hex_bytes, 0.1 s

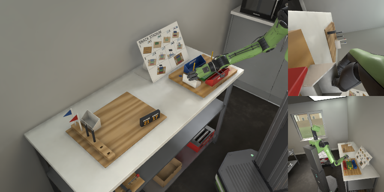R 297 979 1311, -66 67 36, -64 -25 -72, 0, tips 13 41 123, 21 52 125, 3 54 126, -13 49 122. Base. Camera 1917, 0 65 76, 100 0 0

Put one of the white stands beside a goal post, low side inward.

800800800800800800FFF7F37F08017FF81C8007FF81D8017FF81B801800800800
